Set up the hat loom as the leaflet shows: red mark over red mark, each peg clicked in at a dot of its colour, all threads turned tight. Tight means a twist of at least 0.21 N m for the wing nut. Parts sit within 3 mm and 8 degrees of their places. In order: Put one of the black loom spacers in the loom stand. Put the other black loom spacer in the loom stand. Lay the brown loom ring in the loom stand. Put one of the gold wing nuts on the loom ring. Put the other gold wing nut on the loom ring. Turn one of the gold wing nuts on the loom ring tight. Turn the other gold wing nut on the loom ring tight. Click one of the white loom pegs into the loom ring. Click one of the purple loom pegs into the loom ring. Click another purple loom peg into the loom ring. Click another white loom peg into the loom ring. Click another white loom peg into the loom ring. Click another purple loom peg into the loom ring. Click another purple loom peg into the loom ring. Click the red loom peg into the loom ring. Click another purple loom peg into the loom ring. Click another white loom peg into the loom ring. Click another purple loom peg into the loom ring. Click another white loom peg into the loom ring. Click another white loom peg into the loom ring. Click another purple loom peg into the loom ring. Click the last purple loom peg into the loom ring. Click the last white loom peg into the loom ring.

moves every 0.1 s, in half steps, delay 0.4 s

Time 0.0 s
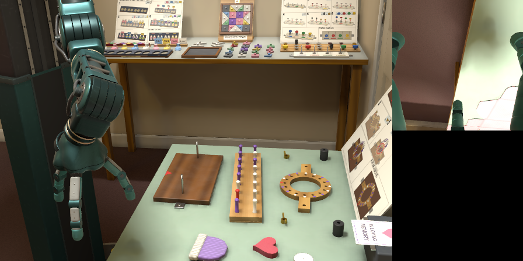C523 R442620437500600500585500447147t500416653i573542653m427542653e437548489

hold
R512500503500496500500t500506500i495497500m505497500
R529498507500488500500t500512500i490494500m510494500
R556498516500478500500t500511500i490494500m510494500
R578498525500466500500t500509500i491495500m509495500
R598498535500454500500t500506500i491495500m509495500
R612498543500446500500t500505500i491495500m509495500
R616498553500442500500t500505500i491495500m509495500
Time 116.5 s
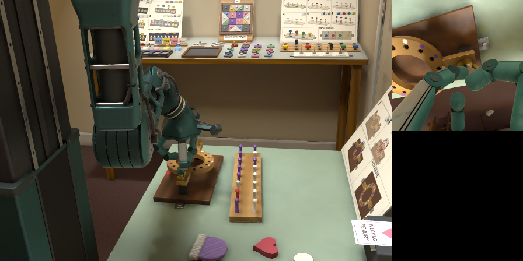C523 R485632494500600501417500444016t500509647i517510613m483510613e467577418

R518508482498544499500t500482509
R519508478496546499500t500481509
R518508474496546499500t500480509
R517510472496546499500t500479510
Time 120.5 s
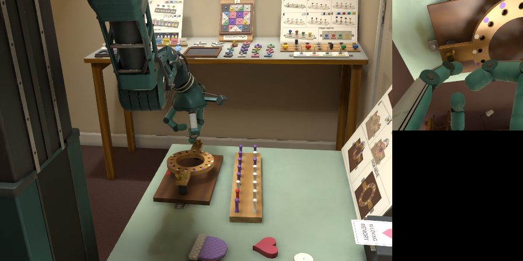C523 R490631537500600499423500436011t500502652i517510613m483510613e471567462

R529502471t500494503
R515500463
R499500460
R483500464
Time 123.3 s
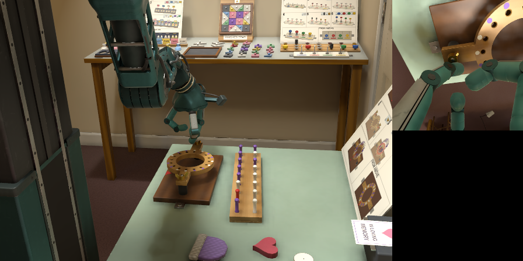C523 R491631539500600500423500436012t500504651i517510613m483510613e471565464

R512500460t500495503
R497502460
R479502471
R465500484t500503499
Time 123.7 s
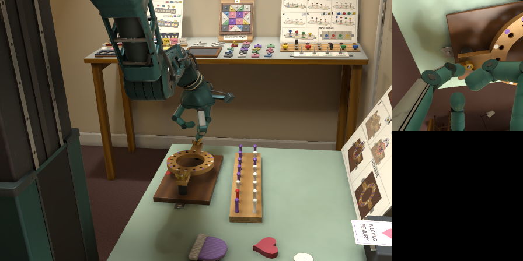C523 R497631539500600500424500435010t500500652i517510613m483510613e474566462

R463500504t500504498
R467502521
R479500536t500505497
R491498543t500504498
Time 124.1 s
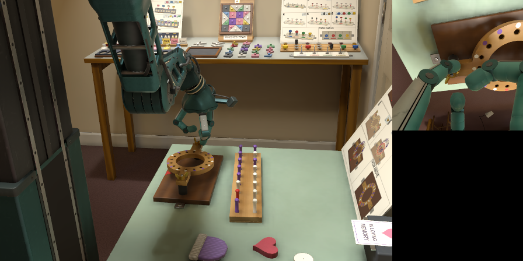C523 R495632533500600500423500436013t500495655i517510613m483510613e472570456

R509498542
R523500536
R536502513t500496502
R538500490
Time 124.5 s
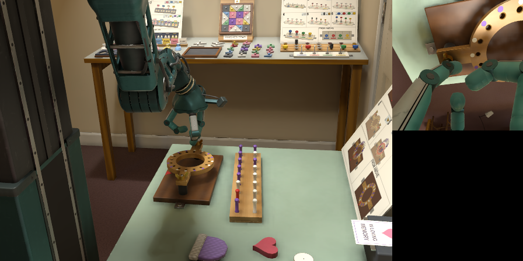C523 R490632536500600499423500436010t500501652i517510613m483510613e471567461

R529500471t500494503
R517500463t500493503
R502502459t500493503
R485502464
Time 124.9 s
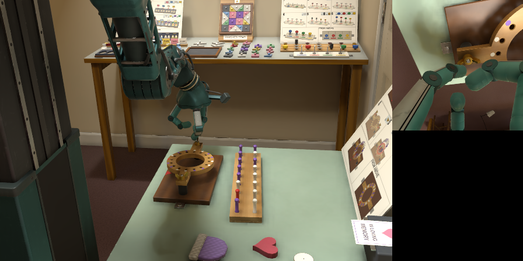C523 R495632542500600500424500436013t500505650i517510613m483510613e473565464

R470502481
R463502498t500501500
R464500515
R475500530t500502500
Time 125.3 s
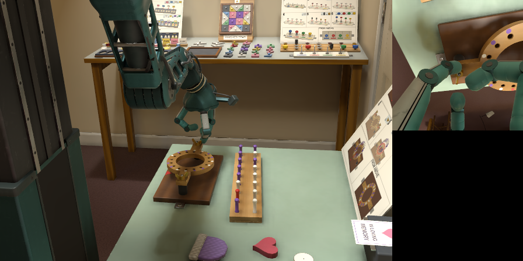C523 R496632534500600500423500436013t500495654i517510613m483510613e473569457

R490500543t500503499
R504502545t500503499
R518502539
R524502532
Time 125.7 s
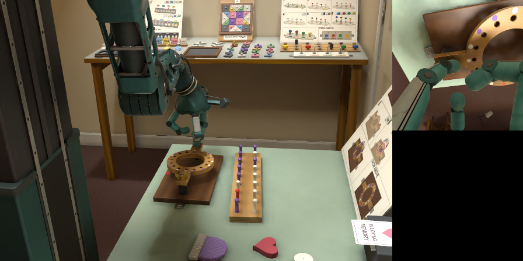C523 R490632535500600500423500436011t500497654i517510613m483510613e471568459

R518500524t500494504
hold
Rt500488508
Rt500486509
